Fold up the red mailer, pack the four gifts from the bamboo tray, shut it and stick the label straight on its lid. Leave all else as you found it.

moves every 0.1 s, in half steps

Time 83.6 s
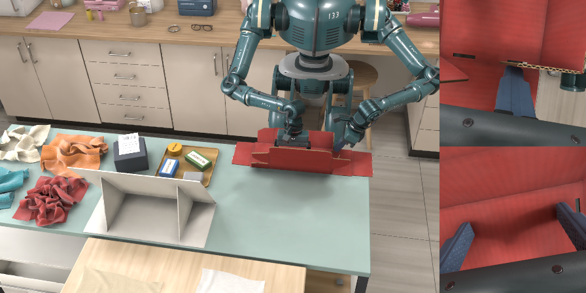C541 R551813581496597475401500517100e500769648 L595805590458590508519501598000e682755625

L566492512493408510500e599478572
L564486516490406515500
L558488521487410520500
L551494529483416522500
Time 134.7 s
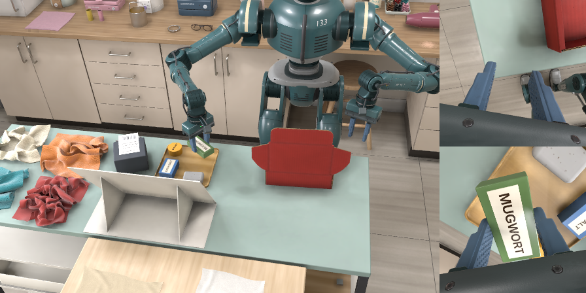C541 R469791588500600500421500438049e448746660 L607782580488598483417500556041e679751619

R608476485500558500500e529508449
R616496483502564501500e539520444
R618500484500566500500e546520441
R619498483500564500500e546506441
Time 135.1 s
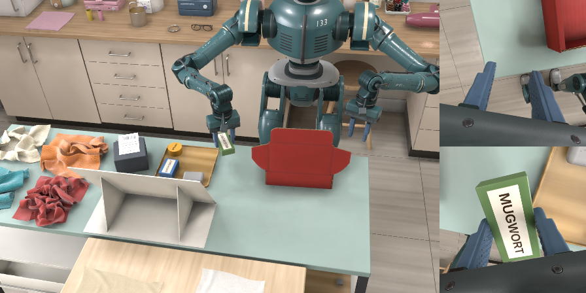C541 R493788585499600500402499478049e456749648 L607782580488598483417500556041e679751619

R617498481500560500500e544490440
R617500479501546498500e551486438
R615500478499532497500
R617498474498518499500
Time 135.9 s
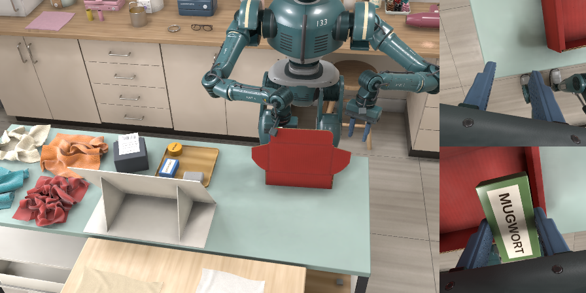C541 R543788575500600500401500515049e487748624 L607782580489598483417500556041e679751619

R615502470
R607520472
R594544473e589498484
R559578484
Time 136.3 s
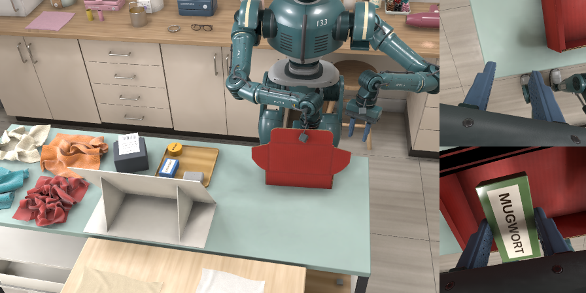C541 R565792570499600501401499515049e508747618 L608782580488598483417500556041e679751619

R524596489
R502582497
R498548499
R500528500
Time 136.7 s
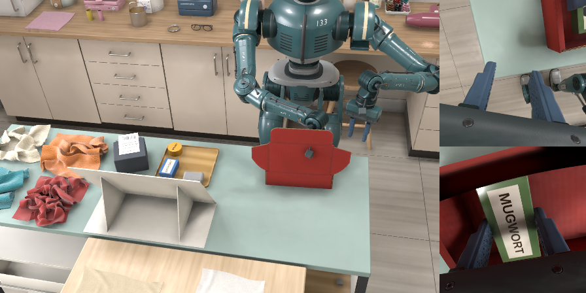C541 R568807569500600500401500515049e513753620 L607783580488598483417500556041e679751619

R500524500500500500516
R497516501
hold
hold
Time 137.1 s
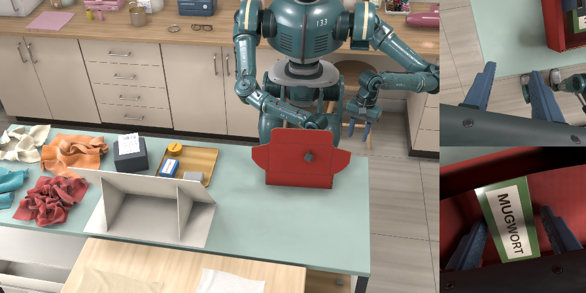C541 R568811569500600500401500515065e514754620 L607782580488598483417500556041e679751619

hold
hold
R501450503
R496402507500500500515
R471390512e454458489
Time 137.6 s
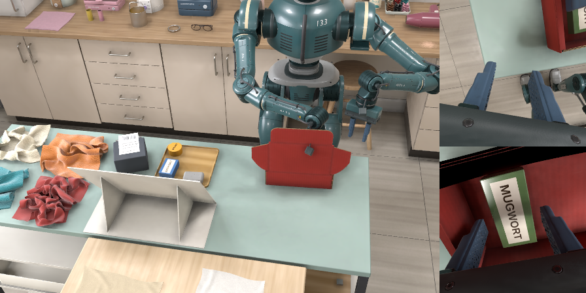C541 R568801569500600500401500515066e511751619 L608783580488598483417500556041e679751619

R439414520e430468497
R408450523
R389480527
R379494531
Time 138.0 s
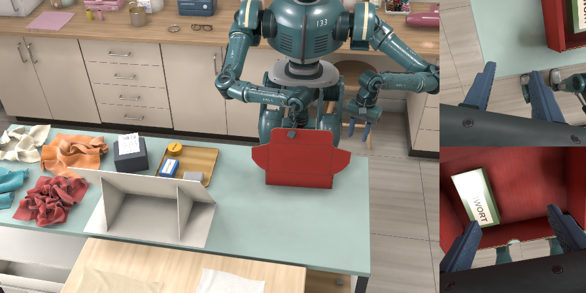C541 R551789574500600499401500515080e494747621 L608783580488598483417500556041e679751619

R378496532
R378498532
R379498528
R378498525e416490559
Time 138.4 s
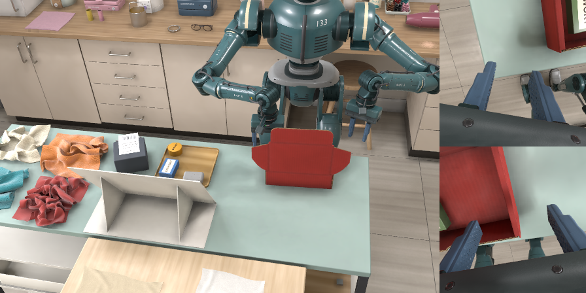C541 R525788579500600499401500515080e473749632 L607782580488598483417500556041e679751619

R379498521e422482561
R378500511502502501500
R376502502502504501500
R377502498500506500500
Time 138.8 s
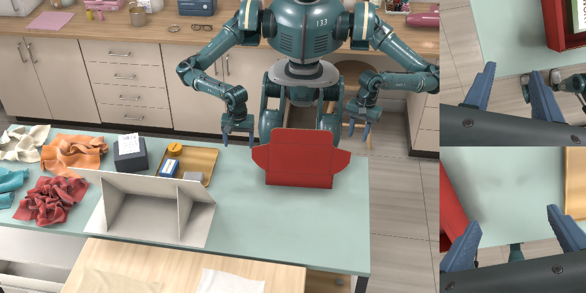C541 R499788582500600500401500517080e458746644 L608782580488598483417500556041e679751619

R378502496500506500500
R376502495
R377504494502504501500
R377502494500506500500
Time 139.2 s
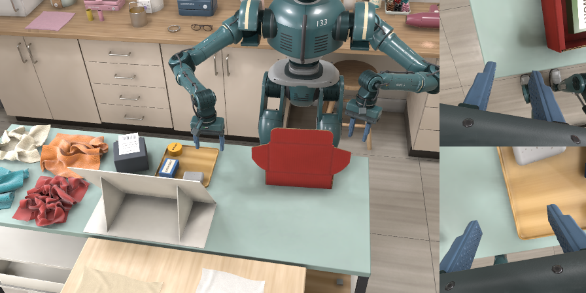C541 R473788580500600500402500520080e452743652 L608783580488598483417500556041e679751619

R377502494499506502500
R378502496499504502500
R381506496499504502500
R396528494500504500500e503492492
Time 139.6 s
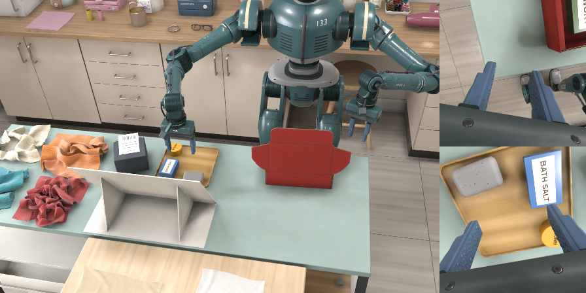C541 R448789579501600500403500523080e450741654 L608782580488598483417500556041e679751619

R420548495500504500500e508500488
R456538498
R484516499
hold
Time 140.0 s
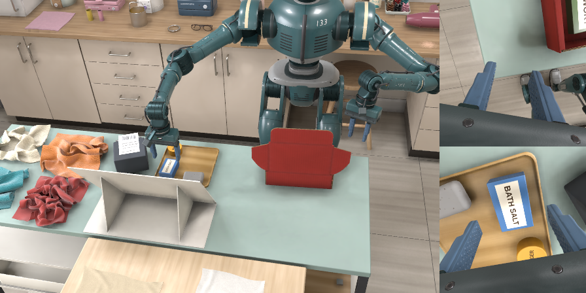C541 R436796578501600500403501525080e451741652 L607782580488598483417500556041e679751619

hold
hold
hold
R503532499
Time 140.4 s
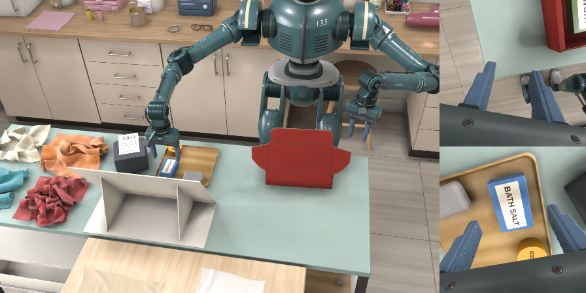C541 R436796578501600500403500525080e451741652 L607783580488598483417500556041e679751619

R504562501500502500500
R504562501
R503540499
R500528500
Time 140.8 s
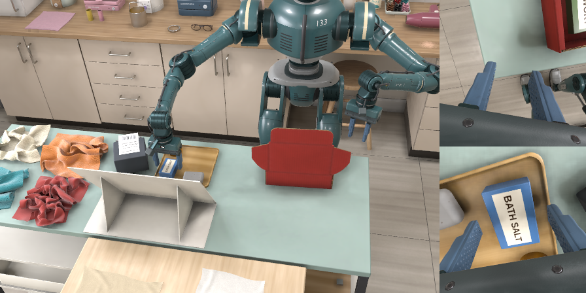C541 R437807578501600500403500526080e452745652 L607783580488598483417500556041e679751619

R500526500
R500518500
hold
hold
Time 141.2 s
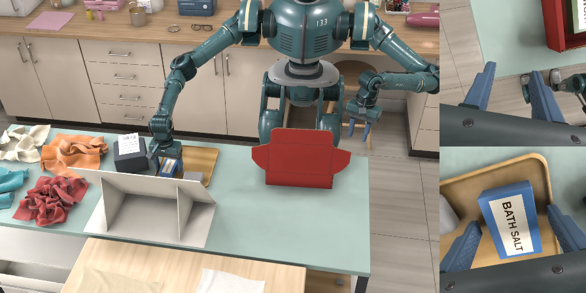C541 R437810578500600500403500526080e453747651 L607783580488598483417500556041e679751619

R500498500499500502460
R500500500500500500460
R500500500500500500460
R500500500500500500460
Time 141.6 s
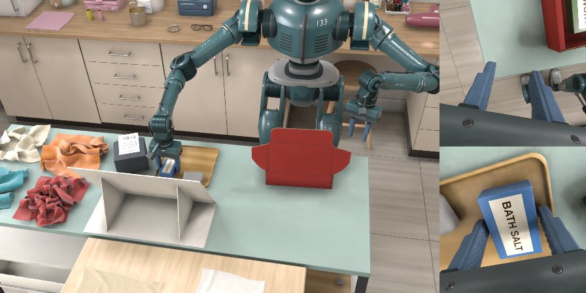C541 R437810579500600500403500526061e453747652 L608782580488598483417500556041e679751619

R500500500500500500460
R500500500500500500490
R500500500500500500490
R500500500500500500490
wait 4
R500450500
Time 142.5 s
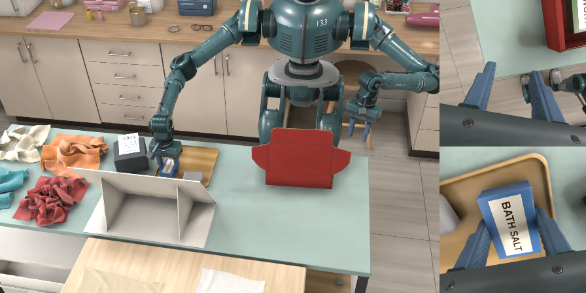C541 R437810578500600500403500526051e453747652 L608782580488598483417500556041e679751619

R506402499
R531386501
R560408503500498500500
R590446504502496501500e493488507
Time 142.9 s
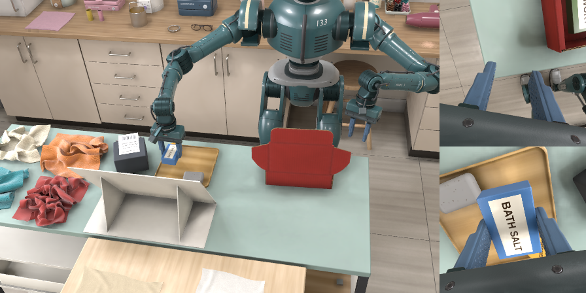C541 R443791579500600499403500525051e450741654 L608783580488598483417500556041e679751619

R612478504501494498500e499498497
R624496505501494498500e505508496
R623500506501494498500
R624500505
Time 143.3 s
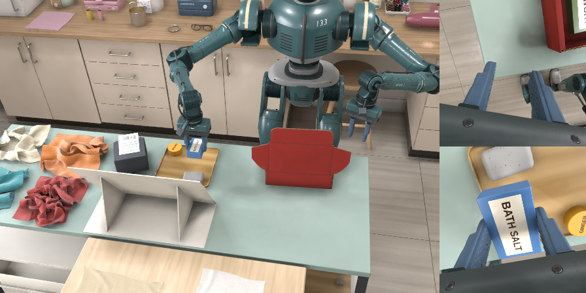C541 R468788580500600500402500521051e451742653 L607782580488598483417500556041e679751619

R624500505500496500500
R624500505500494500500
R624500505501494498500
R623498502501494498500e541510453
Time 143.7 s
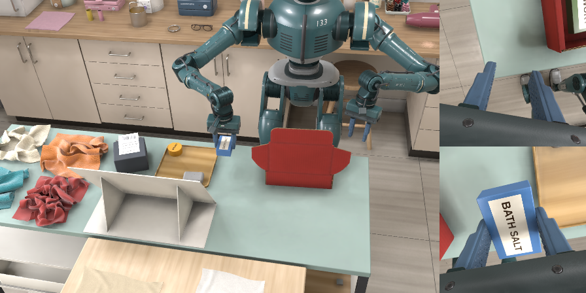C541 R494788581500600500402500518051e457746646 L607782580488598483417500556041e679751619

R623498499e548510448
R619498490500496500500e559510443
R619500480e569506438
R618500470
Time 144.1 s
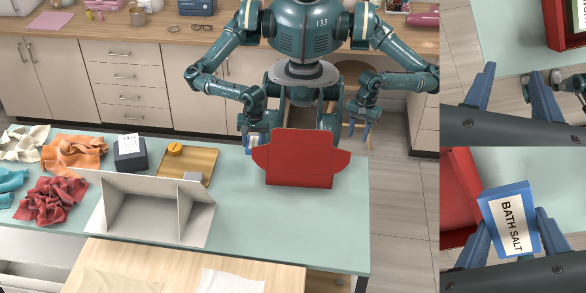C541 R516788581499600500401499515051e469747634 L607783580488598483417500556041e679751619

R618502465
R611518465
R597540468498500499500
R562576479
